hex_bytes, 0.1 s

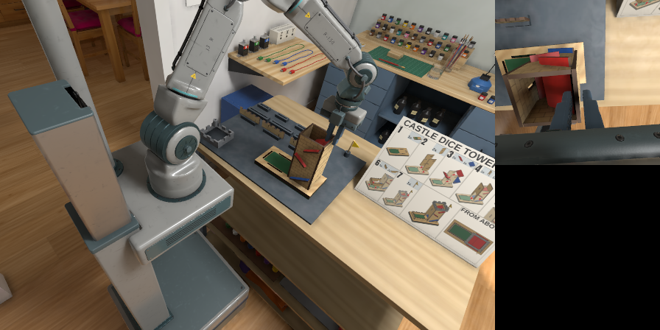R 306 515 649, -1 100 0, 75 0 -66, 14. Base. Camera 754, 6 71 70, 100 -9 0

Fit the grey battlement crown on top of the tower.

7F17B17C3800800800DF8800800800
